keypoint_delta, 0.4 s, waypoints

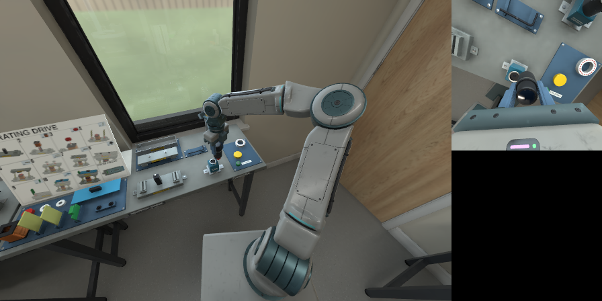R -38 503 486, 0 100 1, 62 -1 78, 42. Base. Camera 1430, 0 73 69, 100 0 0

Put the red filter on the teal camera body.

R505500506507500508495500493 B500500500
